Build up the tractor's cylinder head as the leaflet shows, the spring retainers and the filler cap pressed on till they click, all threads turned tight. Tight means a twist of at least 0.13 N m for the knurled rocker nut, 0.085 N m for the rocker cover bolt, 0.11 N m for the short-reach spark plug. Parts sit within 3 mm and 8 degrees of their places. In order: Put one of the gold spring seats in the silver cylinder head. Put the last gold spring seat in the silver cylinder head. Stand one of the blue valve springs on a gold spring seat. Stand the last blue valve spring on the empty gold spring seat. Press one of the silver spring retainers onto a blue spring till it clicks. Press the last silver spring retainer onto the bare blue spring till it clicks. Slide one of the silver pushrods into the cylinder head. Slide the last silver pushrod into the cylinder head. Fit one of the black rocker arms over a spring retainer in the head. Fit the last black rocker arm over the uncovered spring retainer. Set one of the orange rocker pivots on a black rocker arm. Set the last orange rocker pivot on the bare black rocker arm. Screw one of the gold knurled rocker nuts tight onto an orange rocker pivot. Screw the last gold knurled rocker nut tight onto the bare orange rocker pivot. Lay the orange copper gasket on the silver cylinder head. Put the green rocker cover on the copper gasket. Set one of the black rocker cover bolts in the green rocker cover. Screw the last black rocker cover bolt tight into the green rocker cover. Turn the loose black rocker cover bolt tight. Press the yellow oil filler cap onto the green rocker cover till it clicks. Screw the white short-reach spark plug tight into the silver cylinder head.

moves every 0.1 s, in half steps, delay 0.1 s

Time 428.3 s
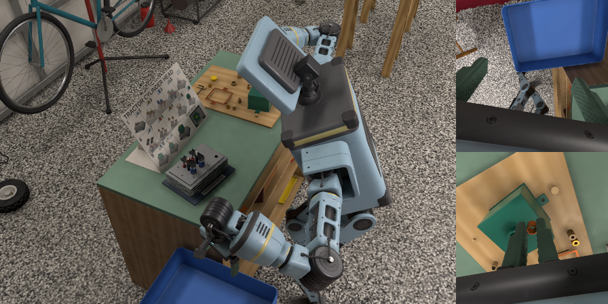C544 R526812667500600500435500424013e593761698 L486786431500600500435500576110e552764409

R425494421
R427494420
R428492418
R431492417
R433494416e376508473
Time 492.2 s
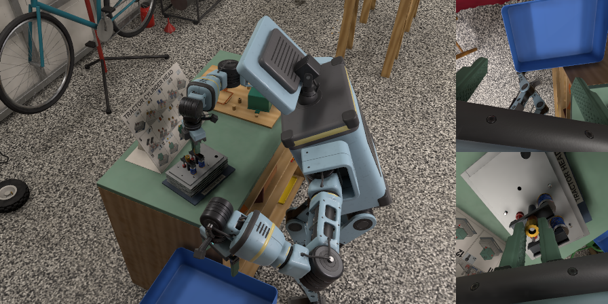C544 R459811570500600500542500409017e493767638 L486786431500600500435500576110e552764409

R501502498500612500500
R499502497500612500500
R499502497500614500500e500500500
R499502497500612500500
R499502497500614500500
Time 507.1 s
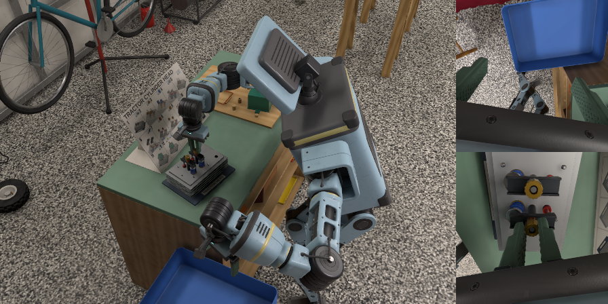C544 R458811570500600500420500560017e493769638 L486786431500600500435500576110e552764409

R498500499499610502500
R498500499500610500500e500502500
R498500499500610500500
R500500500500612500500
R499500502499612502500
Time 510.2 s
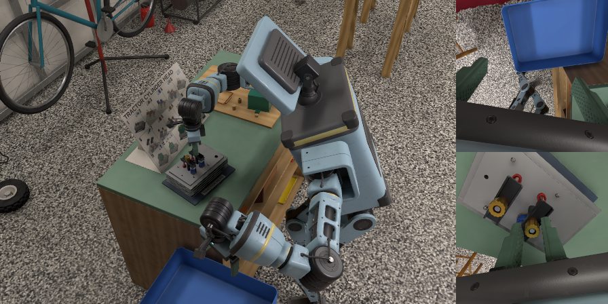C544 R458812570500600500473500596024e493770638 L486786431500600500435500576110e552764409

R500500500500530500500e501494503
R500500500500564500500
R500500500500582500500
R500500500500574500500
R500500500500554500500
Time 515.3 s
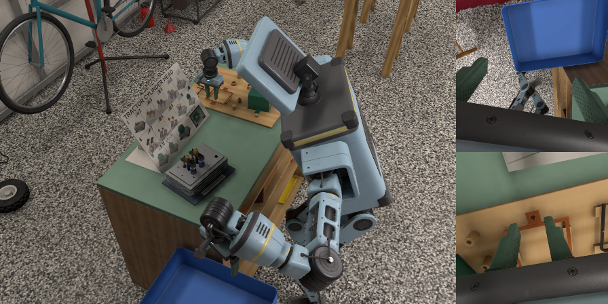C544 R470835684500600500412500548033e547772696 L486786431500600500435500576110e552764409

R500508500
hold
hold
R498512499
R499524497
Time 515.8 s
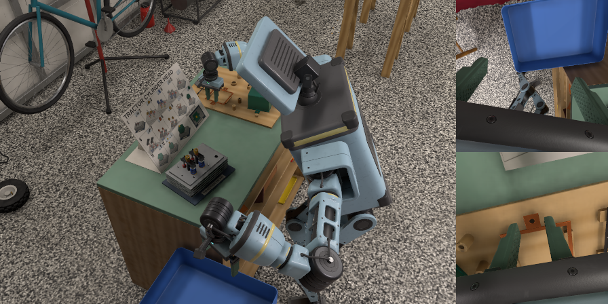C544 R470839685500600500412500547033e546773696 L486786431500600500435500576110e552764409

R499528497
R500524500
R500514500
hold
hold
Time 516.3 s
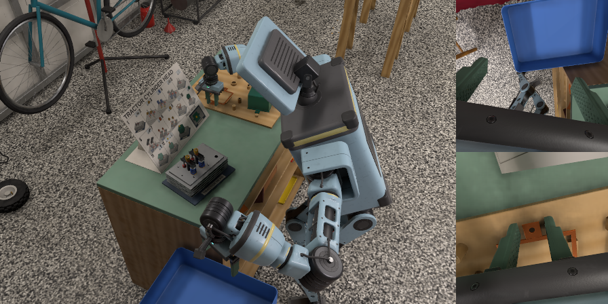C544 R470843684500600500412500547033e546775695 L486786431500600500435500576110e552764409

R500500500500500500477
hold
hold
hold
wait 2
R500478500
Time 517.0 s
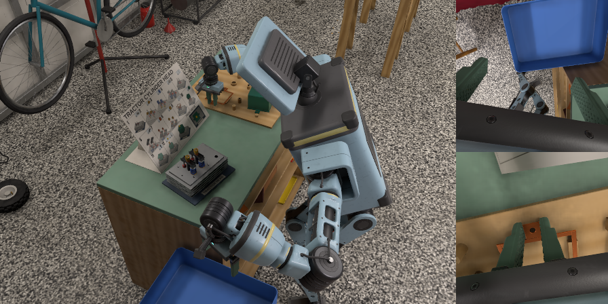C544 R470843684500600500412500547022e546775695 L486786431500600500435500576110e552764409

R500452500
R500422496
R499404488
R495396473500502500500e492470498
R490402456
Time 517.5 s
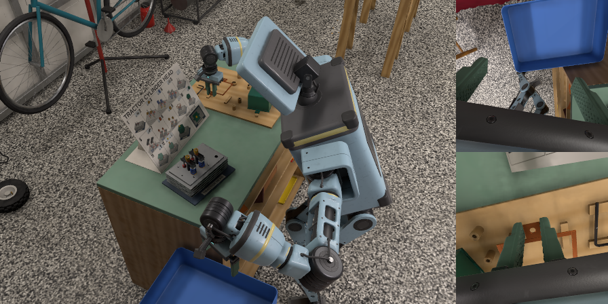C544 R470826683500600500412500547022e547772696 L486786431500600500435500576110e552764409

R486414436500502500500
R484430420501504498500
R481444407
R480456400500504500500
R479464398498506499500e444486469
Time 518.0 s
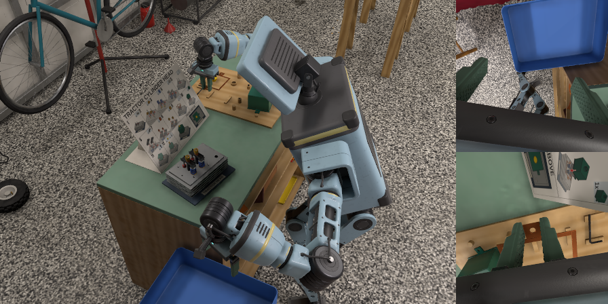C544 R466806663500600500413500550022e537766692 L486786431500600500435500576110e552764409

R479466398498506499500e440482463
R478468395500504500500e438484458
R478472395500504500500
R478478395500504500500
R478480395500504500500e442476444
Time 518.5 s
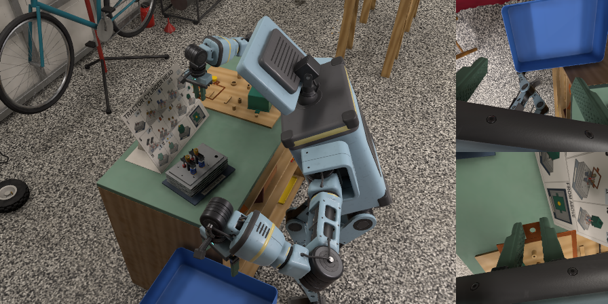C544 R460798635500600500416500554022e521763682 L486786431500600500435500576110e552764409

R479484393500506500500e445464439
R477488392e448474436
R477496392500504500500e447490429
R477502392500506500500e450496423
R477506392e454494419
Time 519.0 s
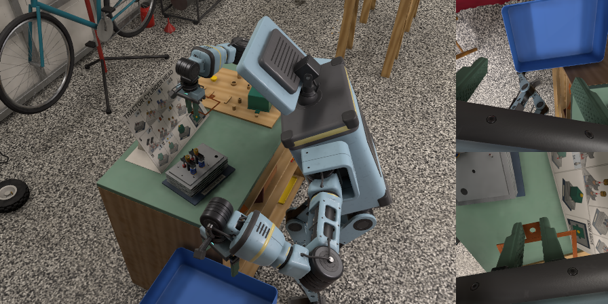C544 R454795606500600500418500558022e506757664 L486786431500600500435500576110e552764409

R478510391499504502500
R479516393500506500500
R478518395500506500500
R479520393499504502500
R479520393499504502500e480500402
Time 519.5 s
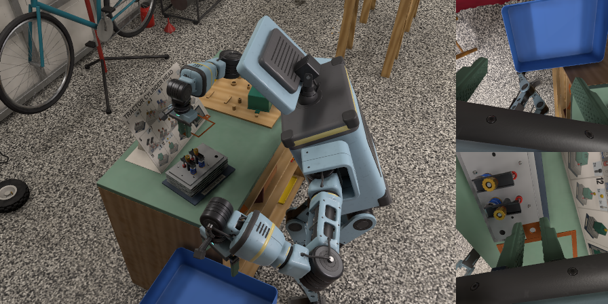C544 R448798577500600500421500562022e494757641 L486786431500600500435500576110e552764409

R480518400500504500500e488498404
R482514412500504500500
R487514434
R492518461499502502500
R495534482
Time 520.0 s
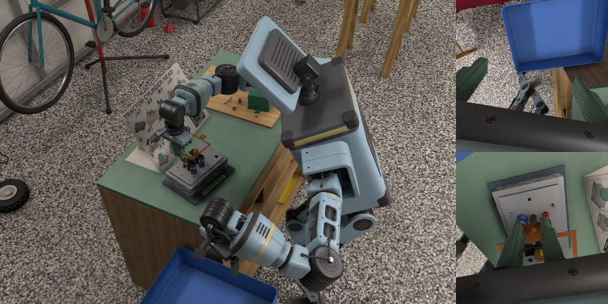C544 R444804554500600500423500564022e491758614 L486786431500600500435500576110e552764409

R497554496
R500568500
R500574500
R500564500e499528502
R500546500
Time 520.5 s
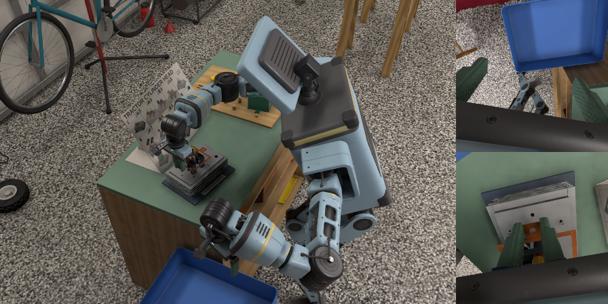C544 R444819553500600500424500564022e490766614 L486786431500600500435500576110e552764409

R500524500
hold
hold
hold
R500506500
R500514500
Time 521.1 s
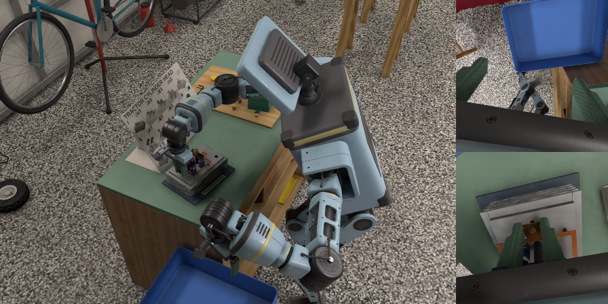C544 R444824553500600500424500564022e490769615 L486786431500600500435500576110e552764409

R500516500
R501514498
R501512498
R500512500
hold
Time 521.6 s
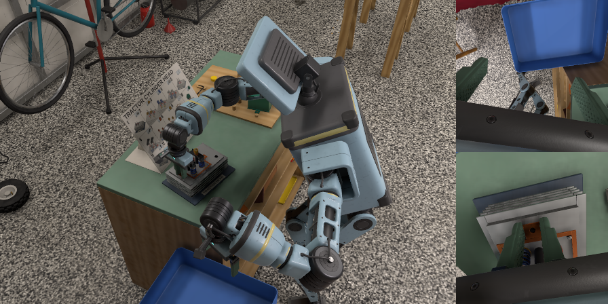C544 R444828553500600500424500564022e491771614 L486786431500600500435500576110e552764409

hold
hold
R500500500500500500510
R500500500500500500509
hold
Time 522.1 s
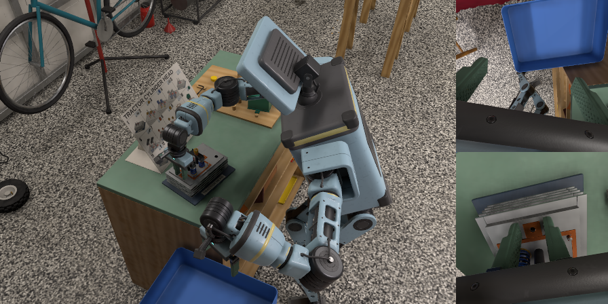C544 R444828553500600500424500564032e491771614 L486786431500600500435500576110e552764409

hold
R500490500
R500468500
R501440503
R504414506
R513406519501502498511e501448522
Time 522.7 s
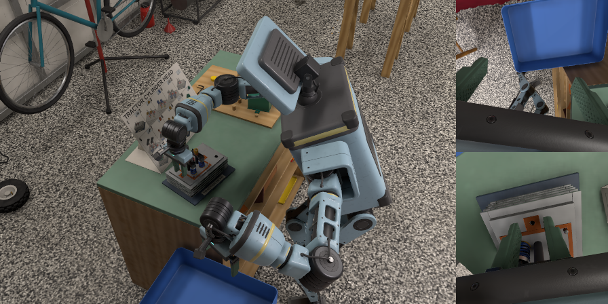C544 R444821553500600500424500564031e490768615 L486786431500600500435500576110e552764409

R524408538501504498500e503448546
R539430558500506500500e506464576
R549456576500506500500
R554482587501506498500
R557500591501508498500
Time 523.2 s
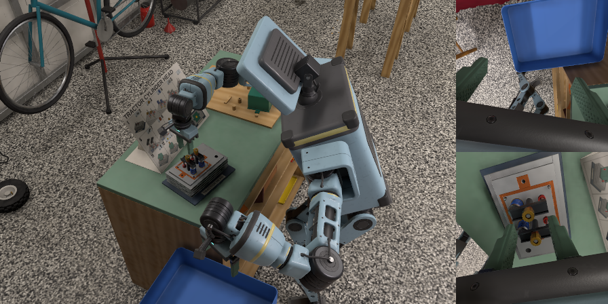C544 R451801565499600500426500567042e492758630 L486786431500600500435500576110e552764409

R560510590500508500500
R561514591498508499500e538512602
R561514592499508497500e546508599
R561514592501508498500e552508593
R559514592501508498500e558510589
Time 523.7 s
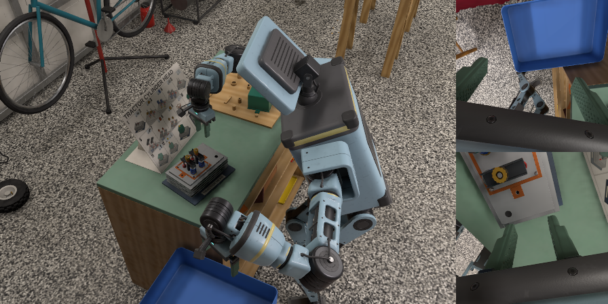C544 R467802589499600499431500572042e501760658 L486786431500600500435500576110e552764409

R559514592501508498500e564514585
R560512590501508498500e572510582
R560512590501508498500e580508579
R557512591501508498500e585510573
R557512591500508500500e594510568
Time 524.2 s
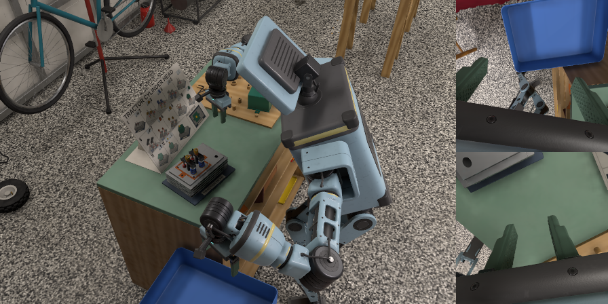C544 R483806613500600500437500577042e520763680 L486786431500600500435500576110e552764409

R558512589500508500500e600504560
R560512590501508498500
R560510590501508498500
R560512590501508498500
R557512591500508500500
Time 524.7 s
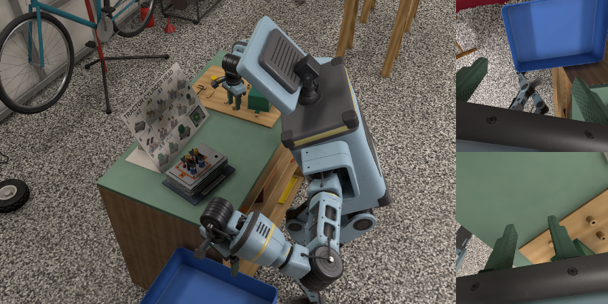C544 R500809640500600500443500582042e554765698 L486786431500600500435500576110e552764409

R557512591500508500500
R559510592500508500500
R560510590500508500500
R560510590501508498500e611498490
R558512589501508498500
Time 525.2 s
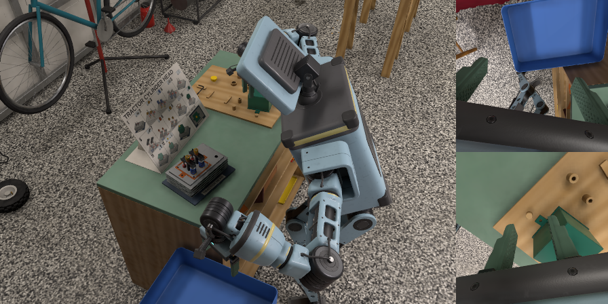C544 R515812662499600499449500586042e582764700 L486786431500600500435500576110e552764409

R553512584500508500500
R549510574502506501500
R535512554502504501500
R519520531
R507520512501502498500
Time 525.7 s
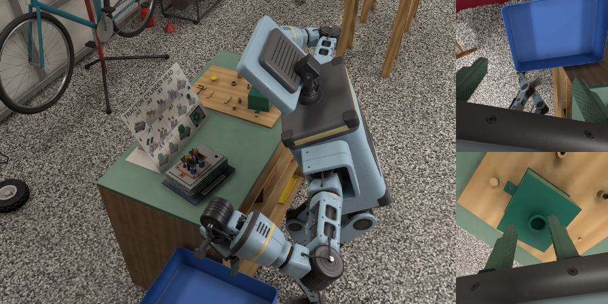C544 R528815683499600500454500589042e605763695 L486786431500600500435500576110e552764409

R501510503
hold
hold
R500500500
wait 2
R500512500
